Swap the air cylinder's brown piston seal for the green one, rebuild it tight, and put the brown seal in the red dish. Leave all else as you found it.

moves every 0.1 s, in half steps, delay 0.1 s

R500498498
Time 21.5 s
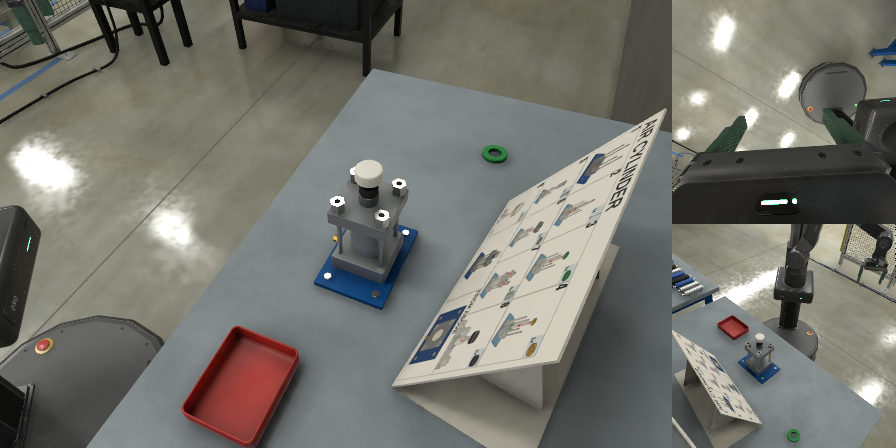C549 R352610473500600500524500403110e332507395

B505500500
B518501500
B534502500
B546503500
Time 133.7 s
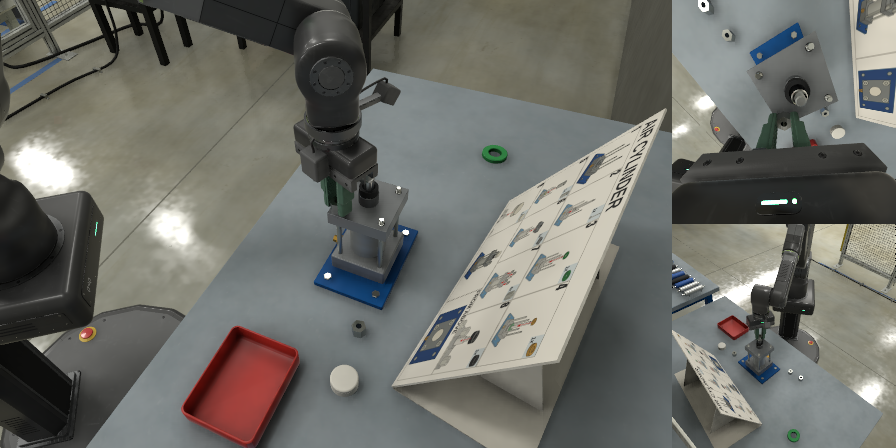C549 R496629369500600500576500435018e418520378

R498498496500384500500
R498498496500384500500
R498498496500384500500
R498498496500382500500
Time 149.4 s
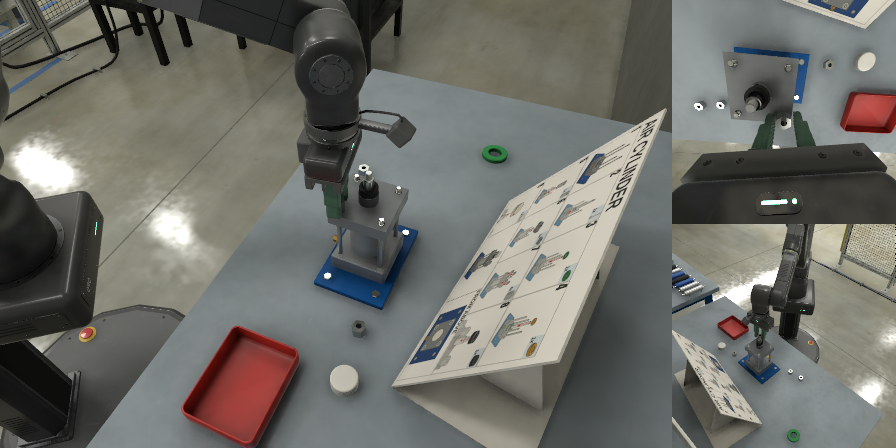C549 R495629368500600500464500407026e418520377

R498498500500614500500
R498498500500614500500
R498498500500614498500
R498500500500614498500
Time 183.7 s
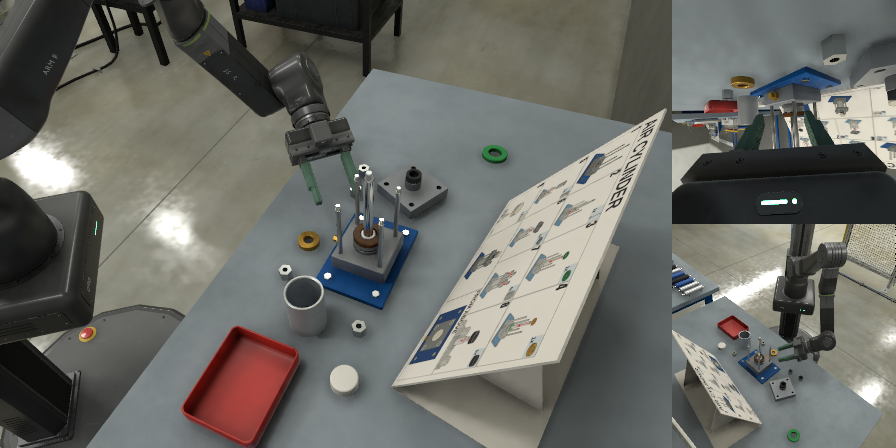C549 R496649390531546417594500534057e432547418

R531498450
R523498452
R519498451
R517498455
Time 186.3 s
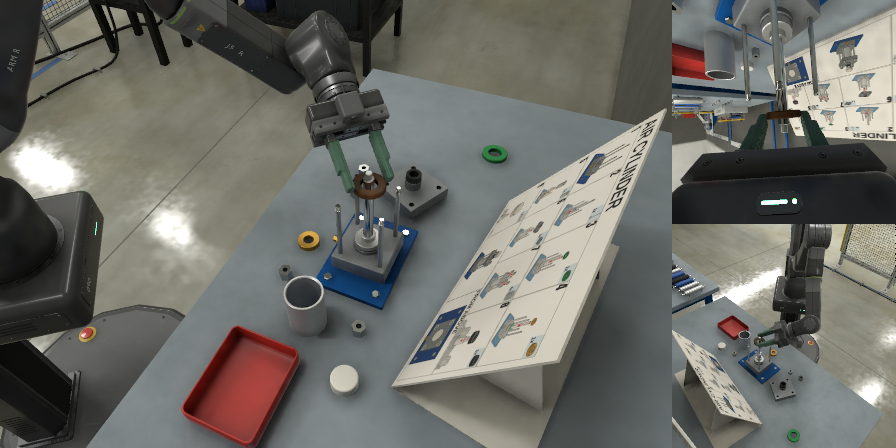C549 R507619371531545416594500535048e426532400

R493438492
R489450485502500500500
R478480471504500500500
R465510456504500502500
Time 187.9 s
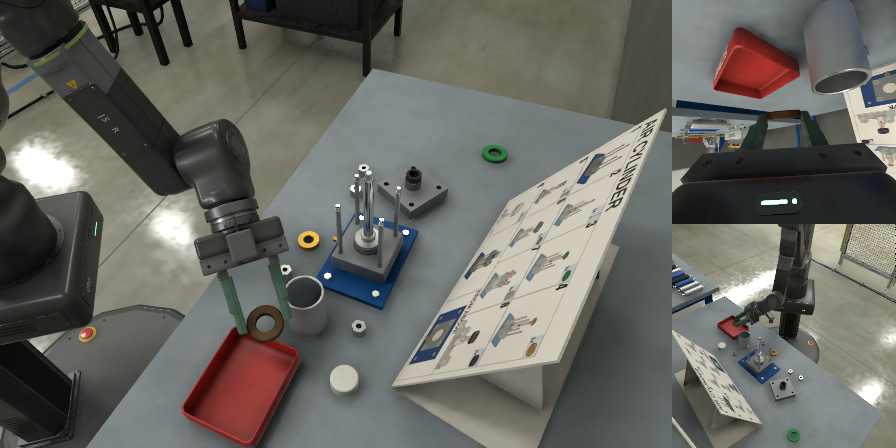C549 R471641325527562427594500535048e419521370

R459540451506500502500
R470528466504500502500
R483512483
hold
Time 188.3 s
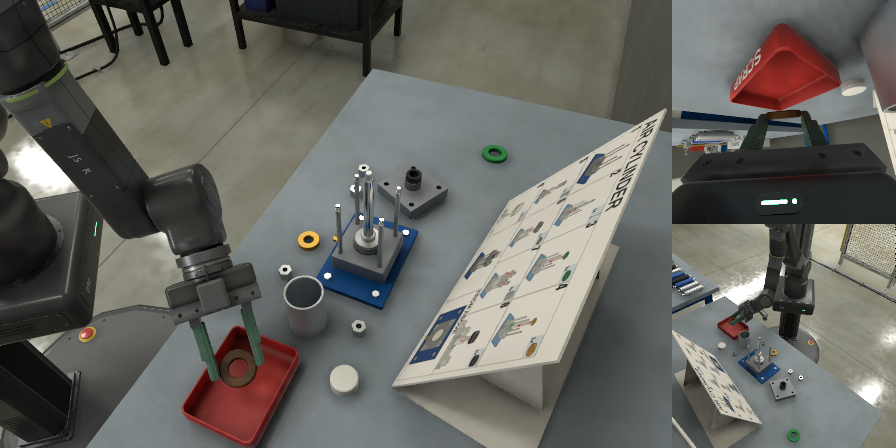C549 R463650315527566429594500535048e422524357

hold
hold
hold
R498500500
R498506500
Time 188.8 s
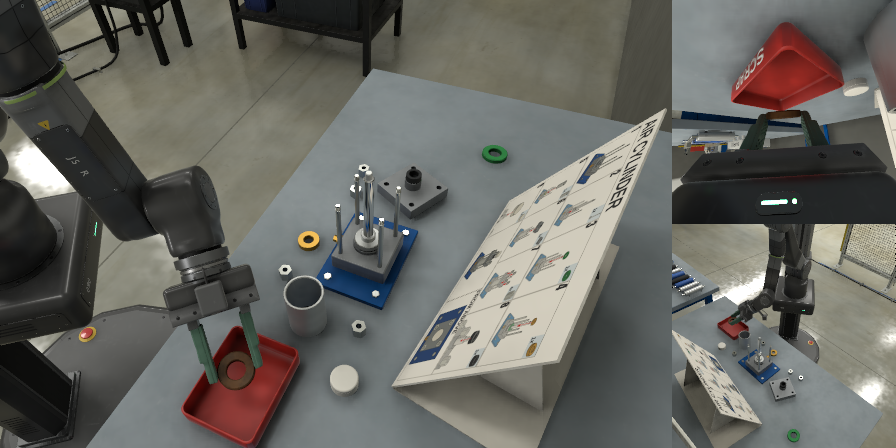C549 R462650315527566429594500535048e422524356

R500520500
R500530498
R500536498
R500536498
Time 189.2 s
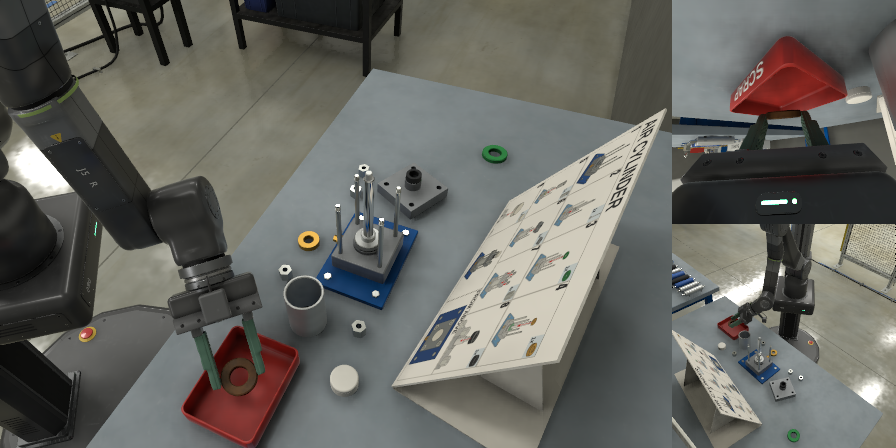C549 R463655314526565429594500535048e425528355

R500532500
R500522500502500500514
R498508500500500500509
hold
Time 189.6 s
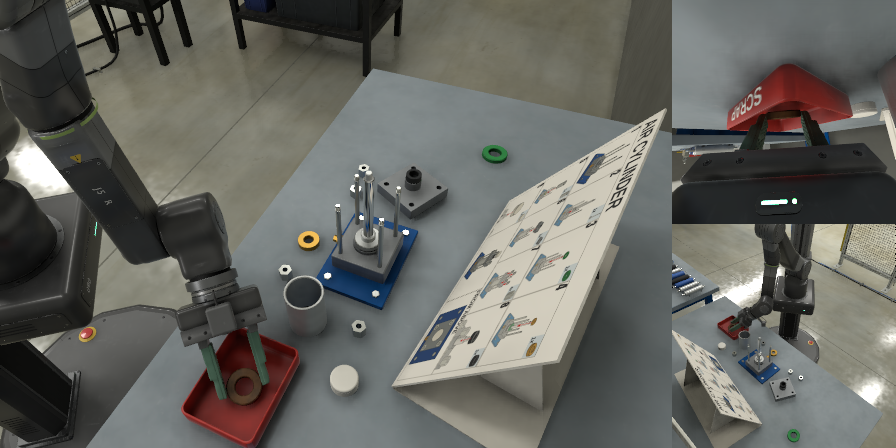C549 R463661314526566430594500535048e431533352

R498498502
hold
hold
hold
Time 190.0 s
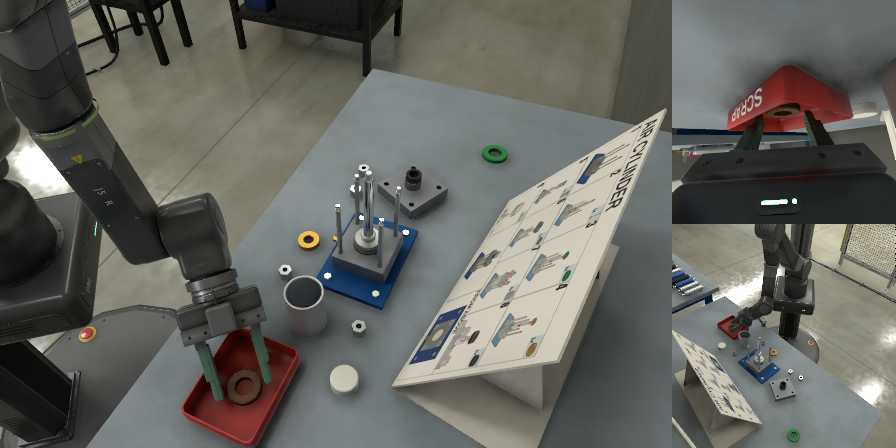C549 R463661314526566429594500535057e431534352

hold
hold
hold
R498498502
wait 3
R498476500
R498450500
R498426502
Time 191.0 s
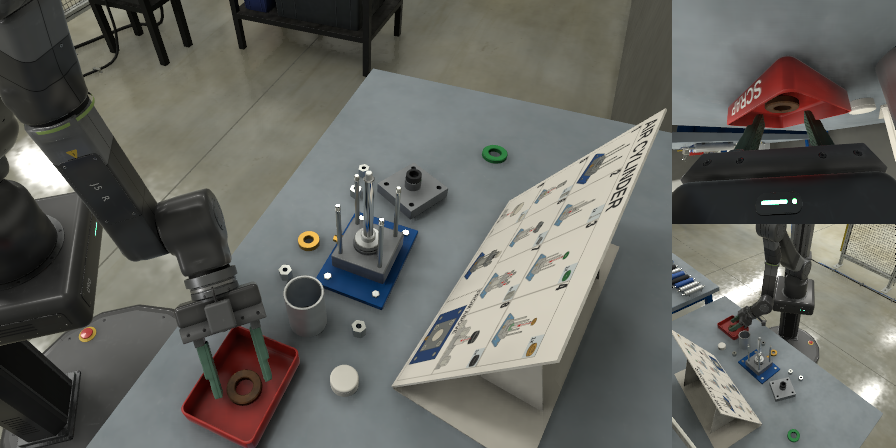C549 R463658314526565429594500535057e430532352

R498410502502496500511
R498398502502494498500
R500392502500492498500
R504390506498490498500
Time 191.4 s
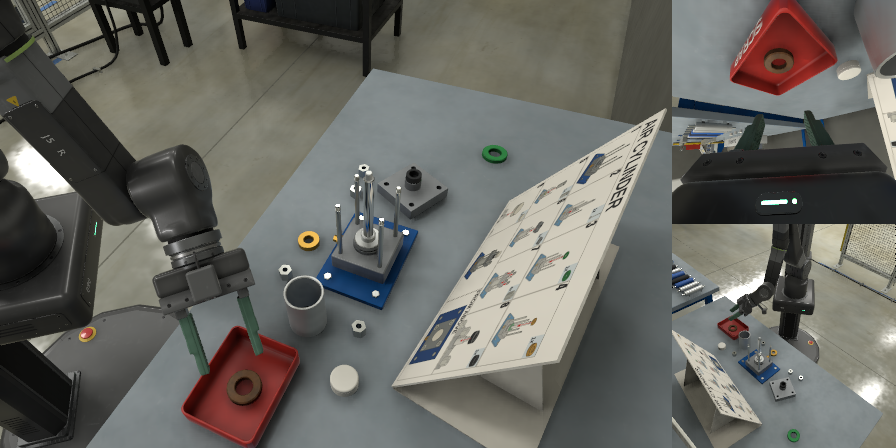C549 R463637314529566431592499538057e412518358

R511392513500490498500
R526406532500488498500
R544422551498486498500
R559450568498488498500
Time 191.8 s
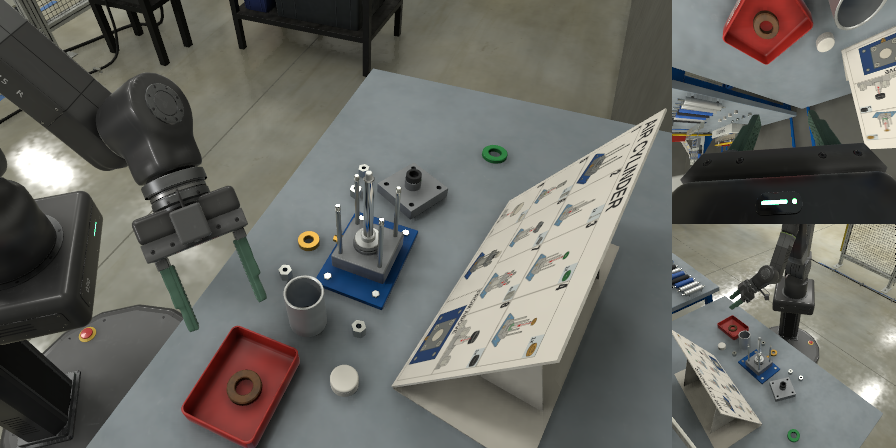C549 R468616319536565434588498547068e391507366

R567476578500490498500
R572490583500490498500
R572496585498490498500
R572498583498490498500
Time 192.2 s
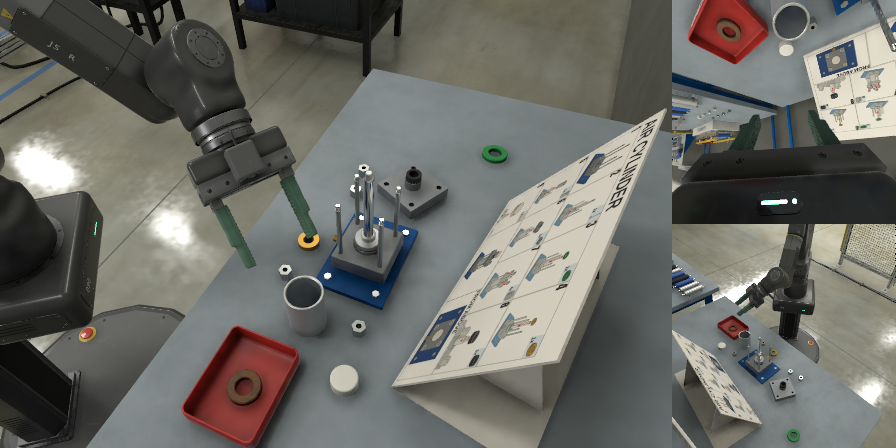C549 R483610337543564436584497554068e393508373

R572500583500490498500
R572500583500490498500
R570498583498490498500
R570498583498490496500
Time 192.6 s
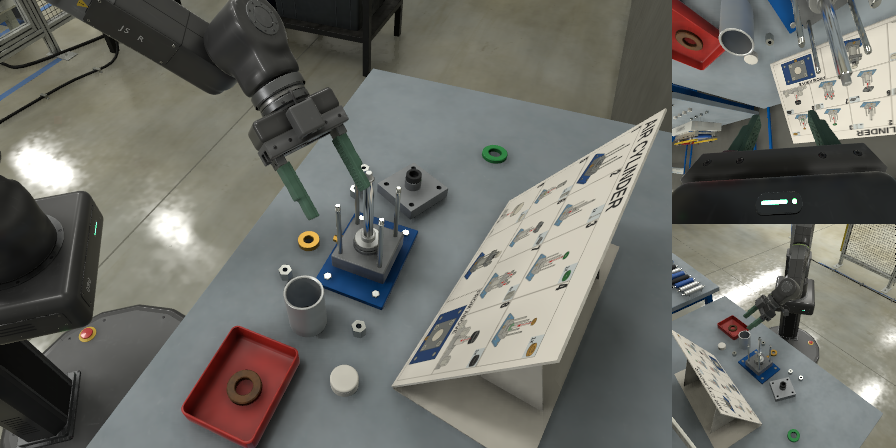C549 R499610355548563439580497560068e403512381

R570498583500490496500
R570498583498490496500
R570498583498490498500
R570496583498490498500
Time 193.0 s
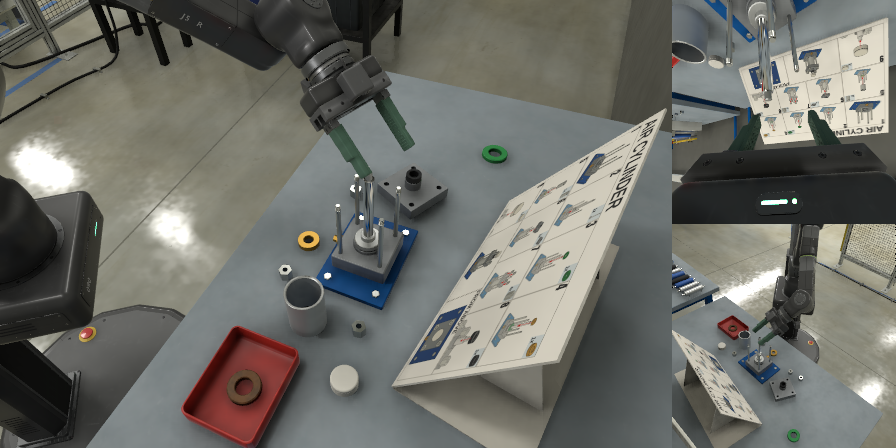C549 R515610374553561441576497565068e413519390

R570496583498490496500
R570498583498490496500
R570498583498490496500
R570496583498490496500
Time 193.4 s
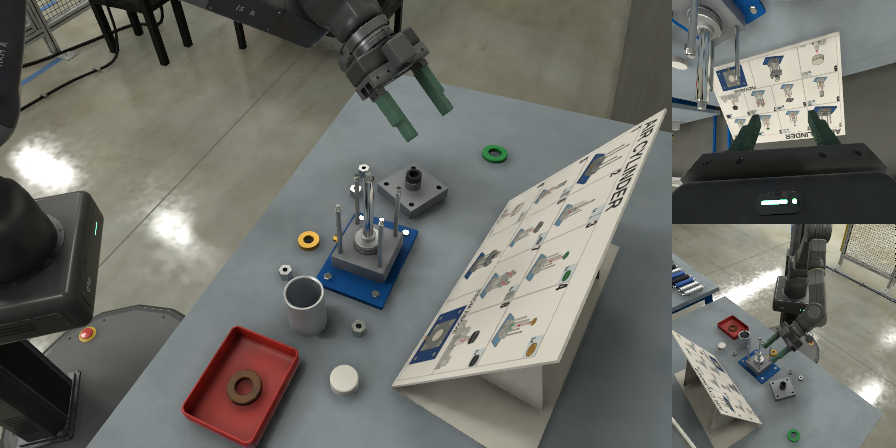C549 R531610392558559444571497570068e422528399

R570496583498490496500
R570498583498490496500
R570498581498490496500
R570498581498490494500
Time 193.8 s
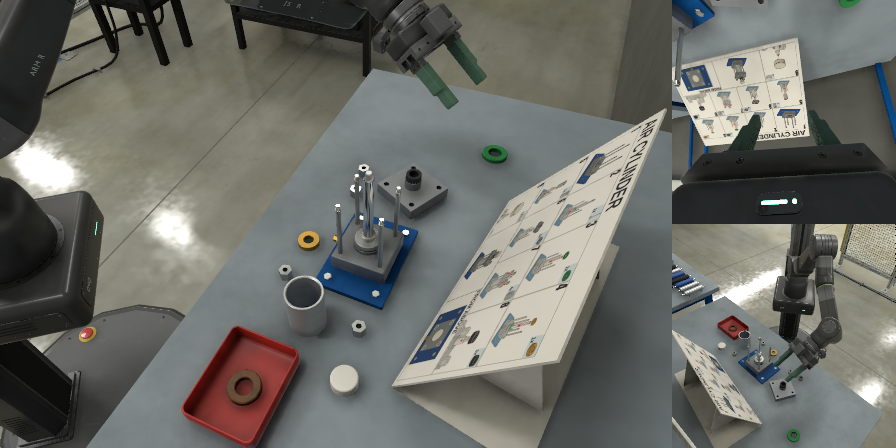C549 R548610411563557447566497575068e431540409

R570502581496490494500
R568520580496488496500
R561542572496488494500
R548566555495488492500
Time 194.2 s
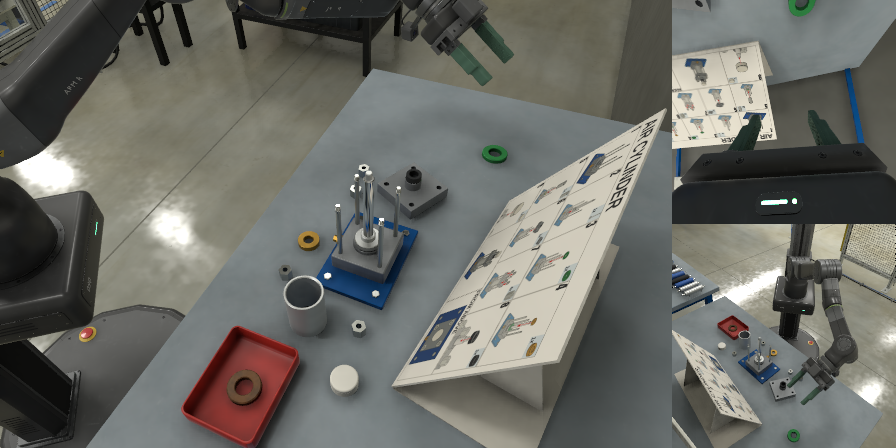C549 R563613429568554451560497580068e441560419

R533586538494488494500
R519596519494488494500
R508602505496490494500
R502602498498492494500
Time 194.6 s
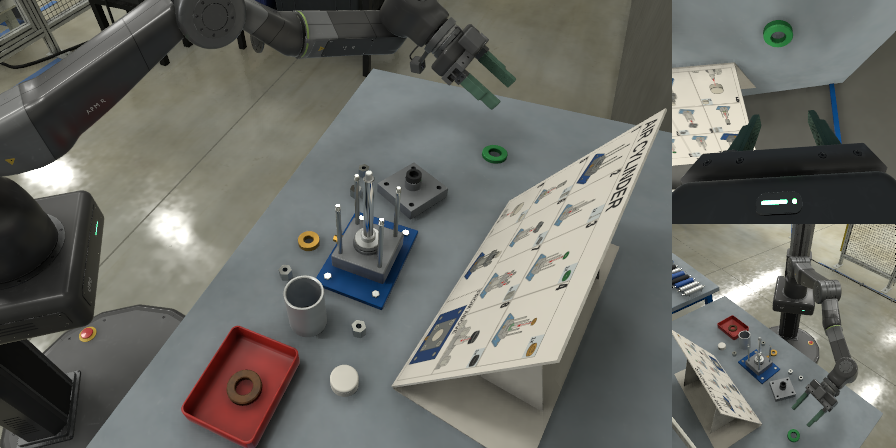C549 R570633437574549454553499585068e447579425

R500598498498492496500
R498578500498492498500
R498554500498494498500
R498526498
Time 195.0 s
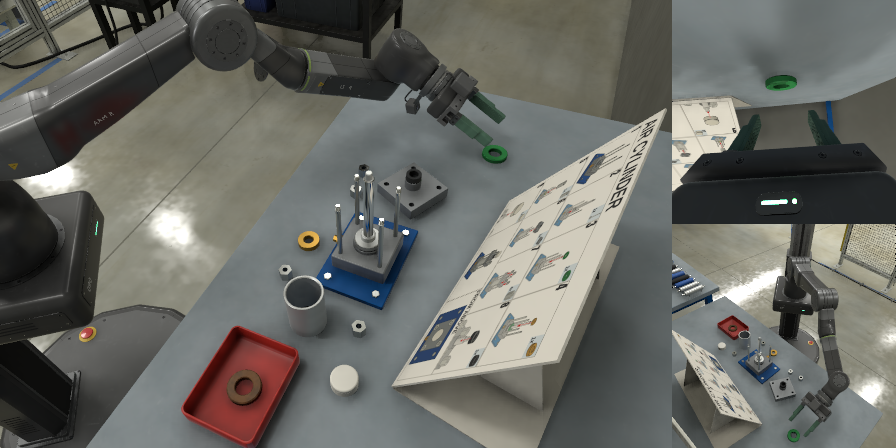C549 R570652437578546458548500588068e450588424

hold
hold
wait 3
R500496496
hold
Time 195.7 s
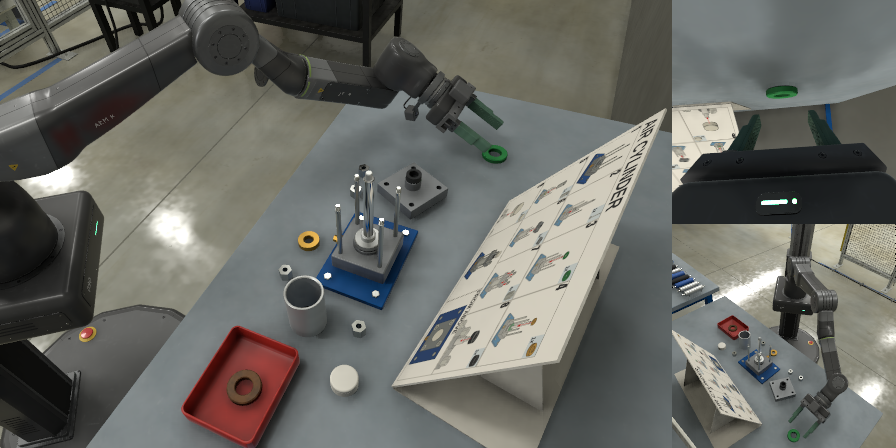C549 R570655437578546458547500588068e450590424

hold
hold
R504516496
R509532491
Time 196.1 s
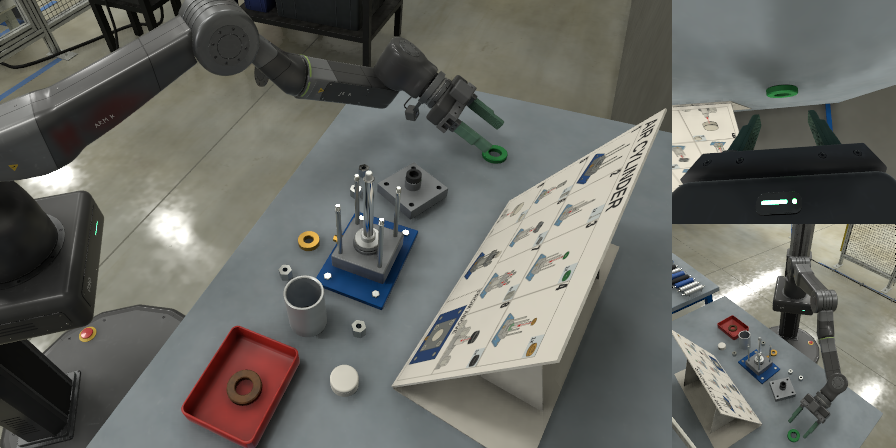C549 R570655437578546458547500588068e450590424

R513540489
R511532491
R506520494
R500504496500500498500
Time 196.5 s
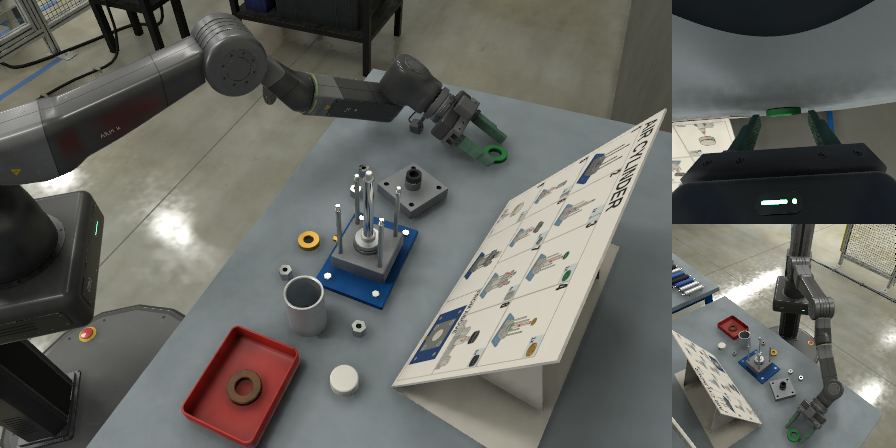C549 R573663435578546458548500588068e452599424

hold
R498496500500500500469
hold
hold
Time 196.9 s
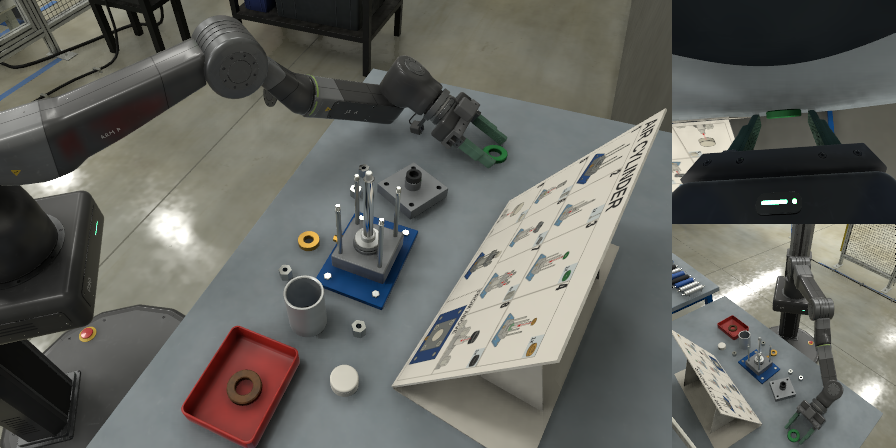C549 R573663435578546458548500588068e452600423

hold
hold
hold
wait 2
R496474494
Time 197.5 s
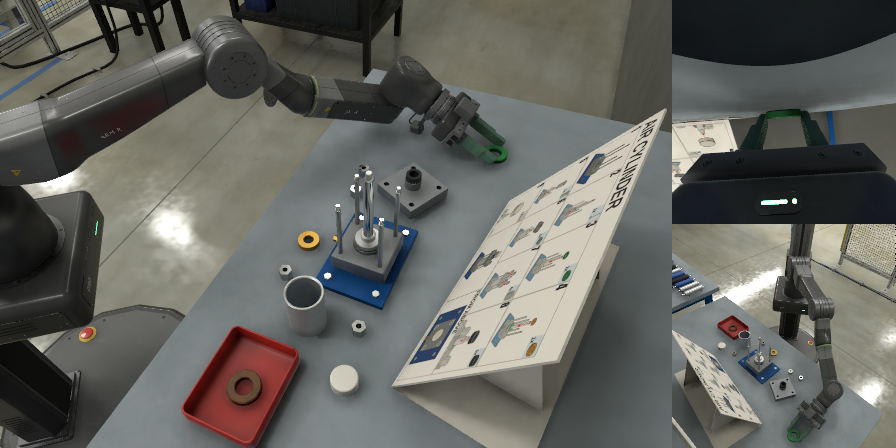C549 R573663435578546458548500588047e452600424

R489450489500502500500
R472436472502510502500
R453436455504516504500
R440432442504520506500
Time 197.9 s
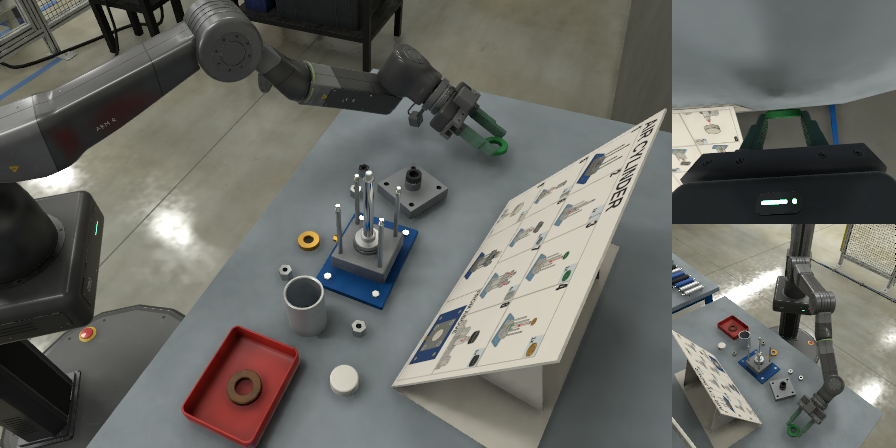C549 R571655432577546456550500587047e451589423

R433432432502522506500
R431434430502522506500
R431434432502524504500
R431432432502526504500
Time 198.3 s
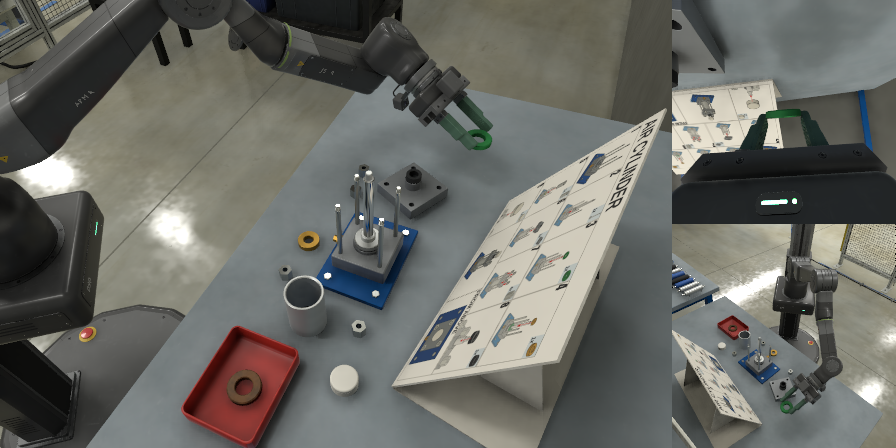C549 R557640419568550446562499578047e445566418

R431432432500524504500
R431432430500524502500
R429434431500526500500
R427438429498526500500
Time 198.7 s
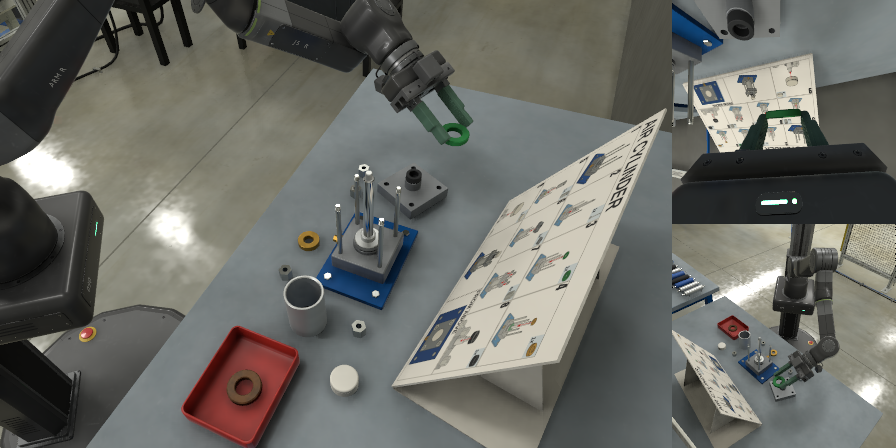C549 R542625404557552436575500566047e437548412

R425446427496526500500
R423456423496524500500
R421464421496524498500
R421476421494524496500
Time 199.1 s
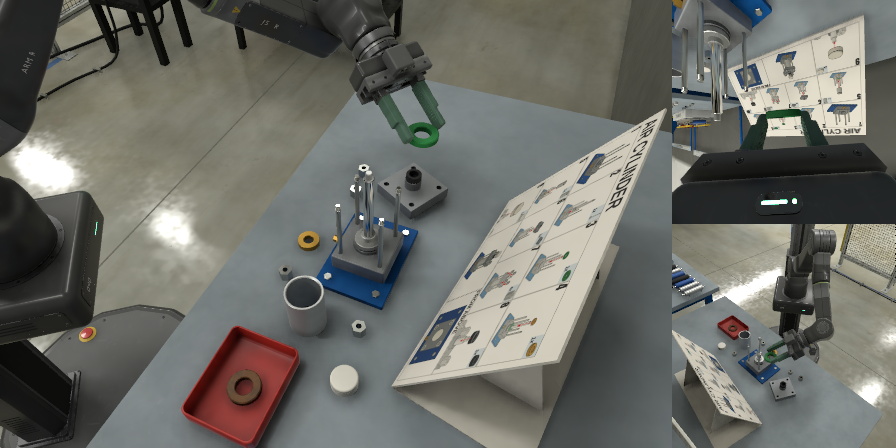C549 R526614389545550426586500552047e428535405

R423486427494522496500
R438492442496518498500
R457496457496514498500
R478500477
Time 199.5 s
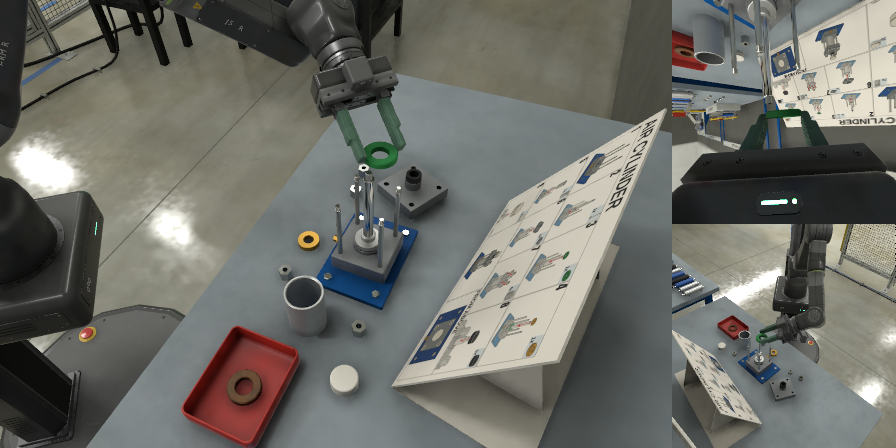C549 R510610374534546418592500538047e422528399

R491500493
hold
R498498500
hold
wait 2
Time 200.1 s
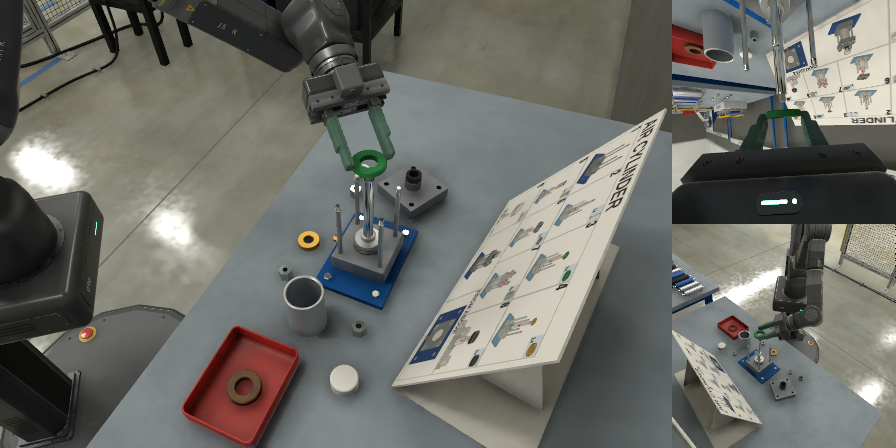C549 R507610371531545416594500535047e421527399

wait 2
R498522500
R498548500
R500570500
R498586498
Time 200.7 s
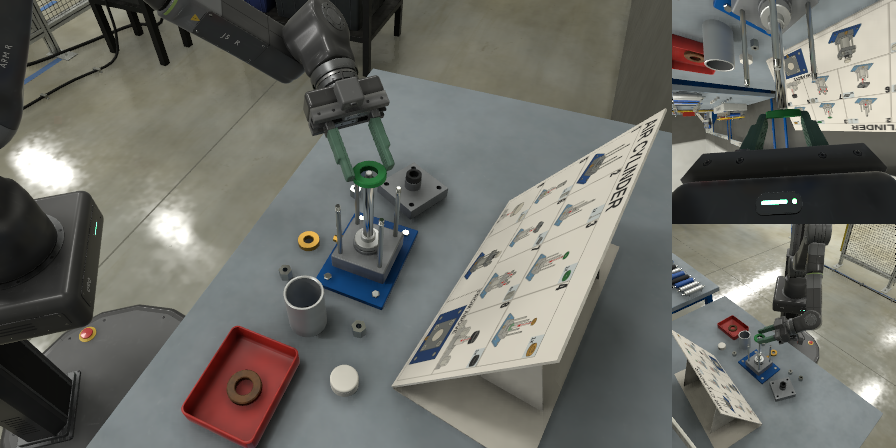C549 R507617371531545416594500535047e424529400

R498594498
R498592500
R498578500
R498562498
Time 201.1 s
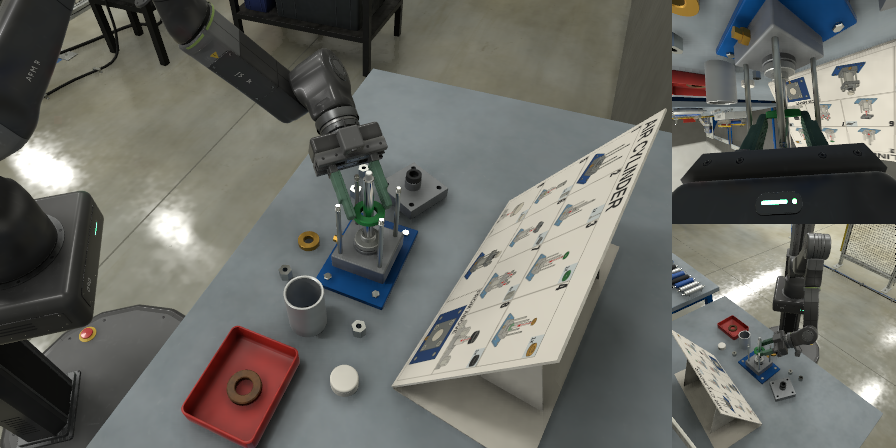C549 R507638371531545416594500535047e433540403

R498542498
R498528498
R498520500
R498516500500500500514
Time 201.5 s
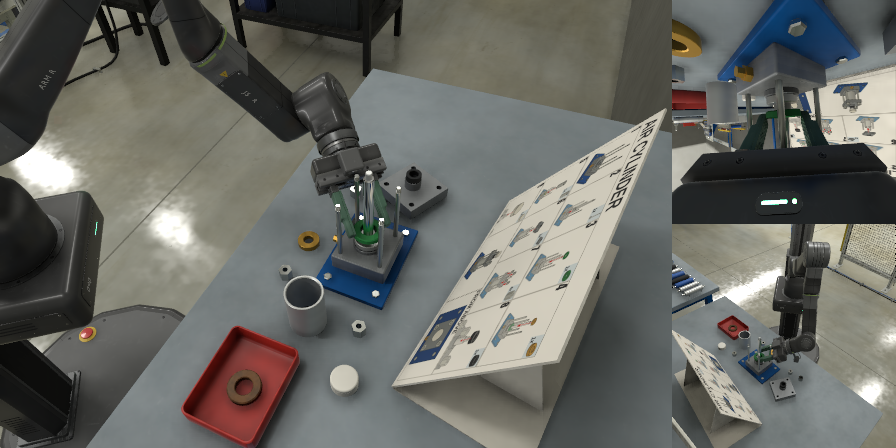C549 R507647371531545416594500535047e438546405

R498508500500500500511
hold
R498500498
hold
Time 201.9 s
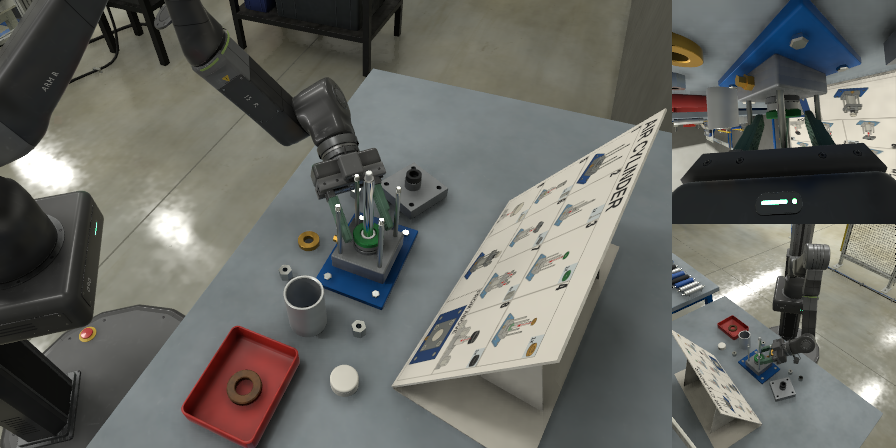C549 R507648371531545416594500535058e439548405

hold
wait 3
R491496519
R483496539
R474496558
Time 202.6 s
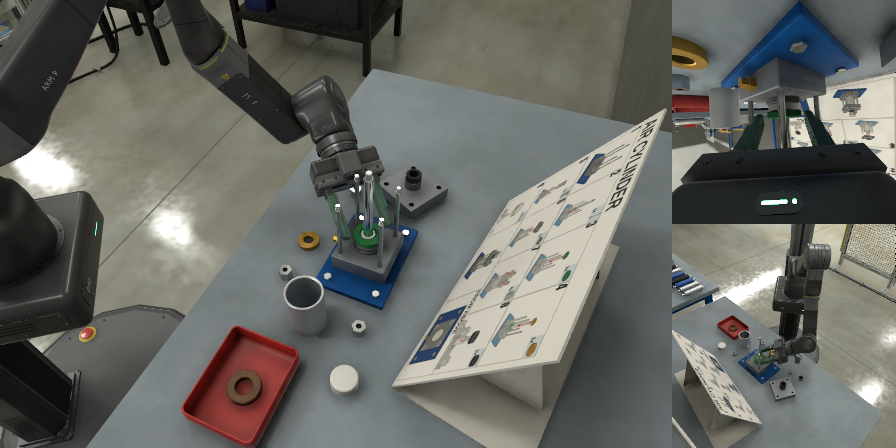C549 R506648374531545416594500535058e439548406

R466498560
R449504548
R434514527
R424522505
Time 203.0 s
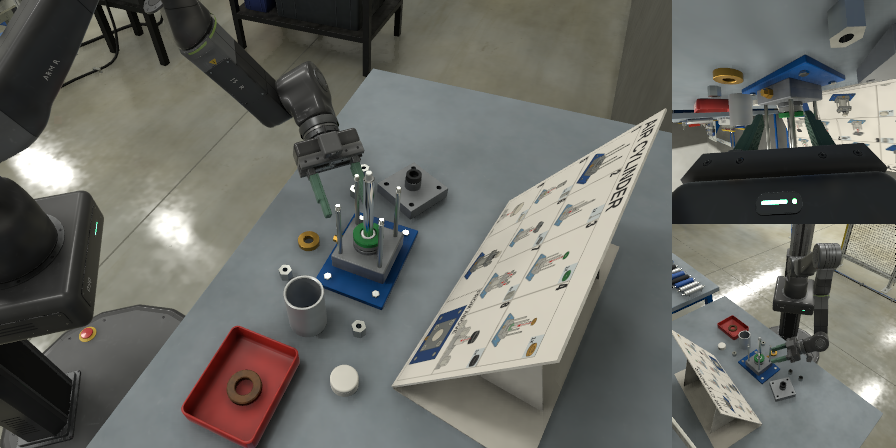C549 R497649385532545416594500535058e434547415

R421526491
R433522488
R453514493
R476506496
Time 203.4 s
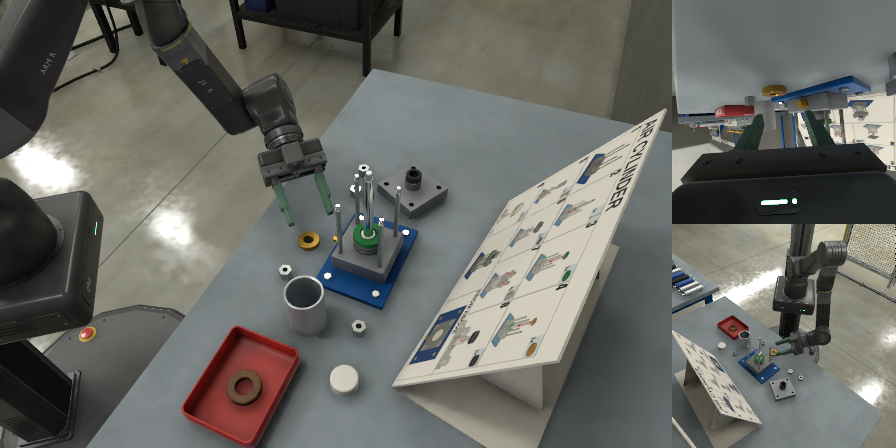C549 R482654385532545416594500535058e430545419

hold
hold
hold
R501516490
R503532484
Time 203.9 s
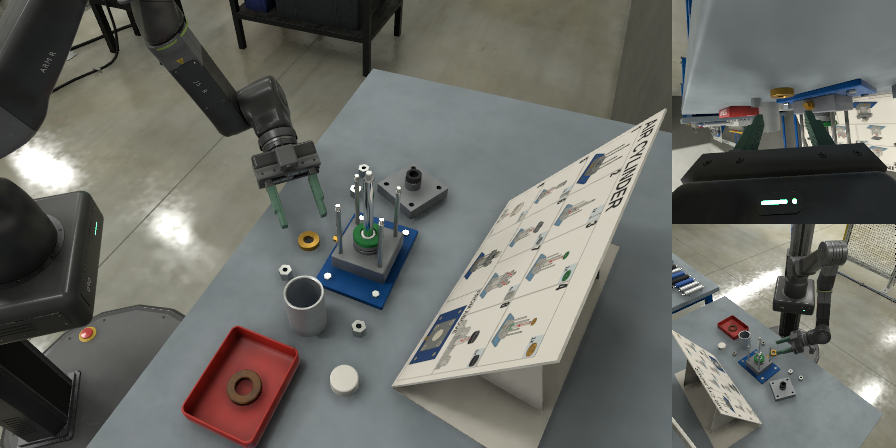C549 R480655384531545416594500535058e430545419

R505538482
R505532482
R501518488
R500504496
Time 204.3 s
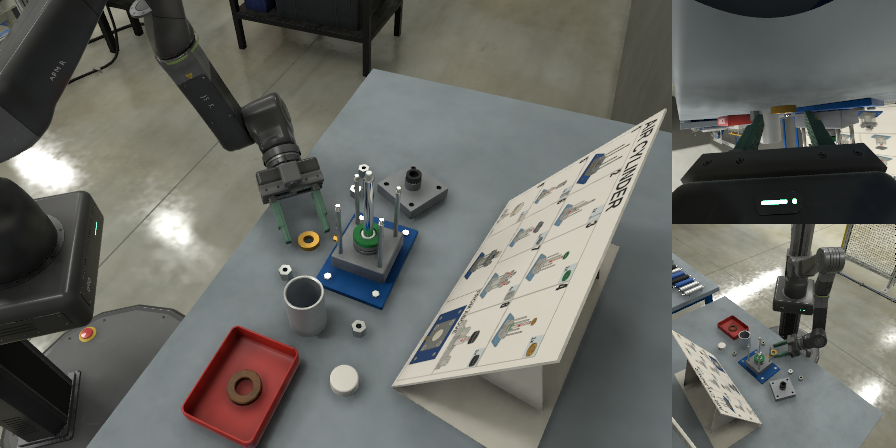C549 R481662381531545416594500535058e435551419

hold
R498500498502500500468
hold
hold
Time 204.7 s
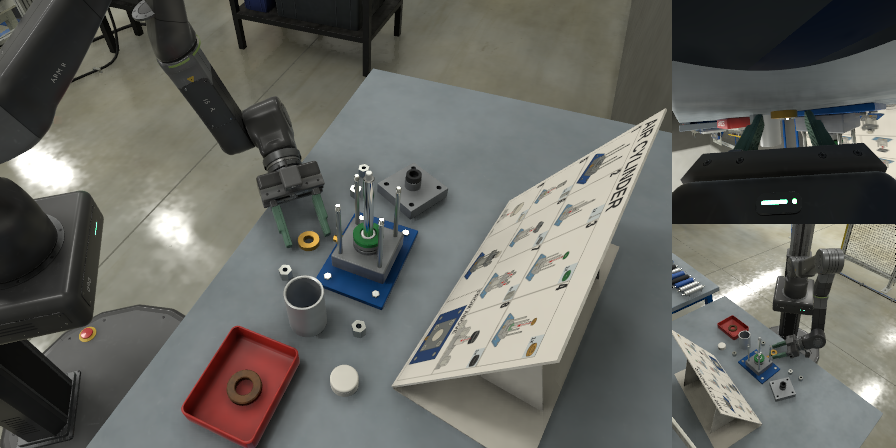C549 R481663380531546417594500535058e435551419

hold
hold
hold
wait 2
R500476500
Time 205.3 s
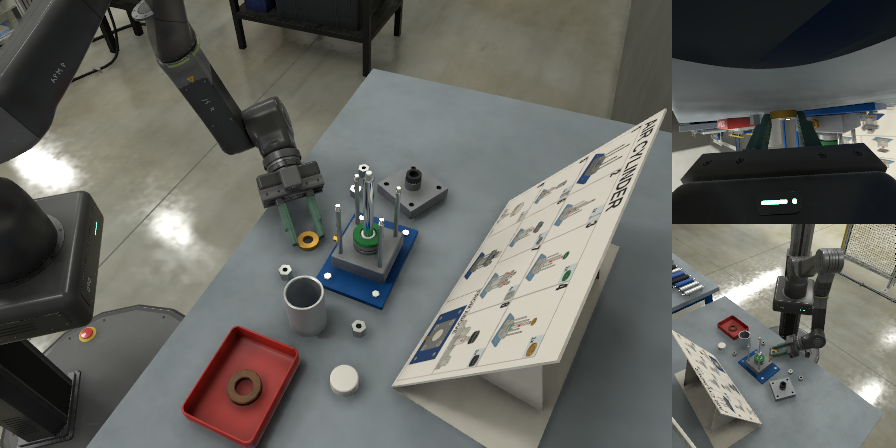C549 R481663380531546417594500535036e435551418

R502452498
R510428495500500500500
R518412493
R523404490
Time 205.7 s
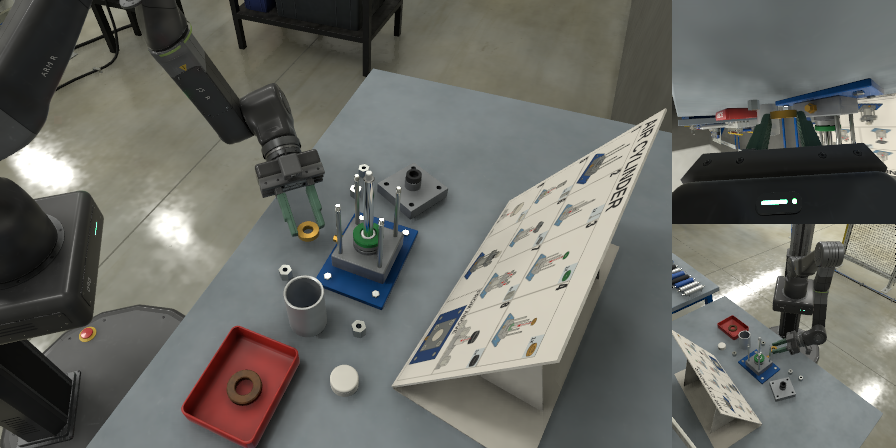C549 R483654380531546417594500535036e431544416

R525400490
R525400490
R525400488
R531402488
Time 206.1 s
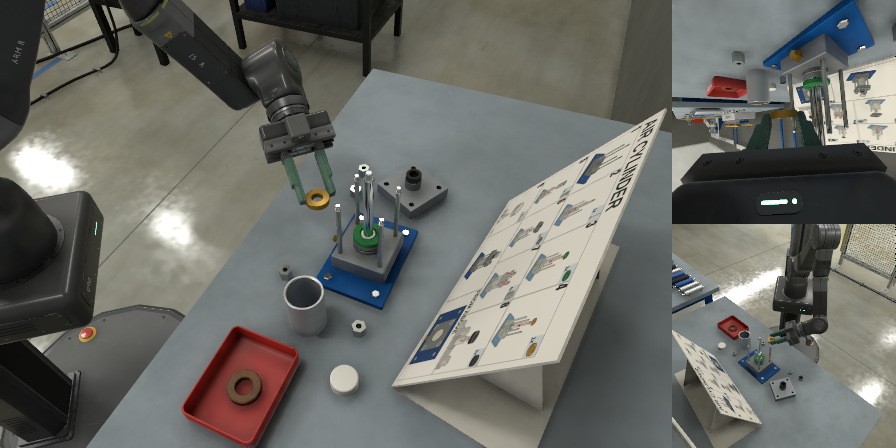C549 R488632378531546417594500535036e422531408

R537408487
R551430481
R563452476
R559476478
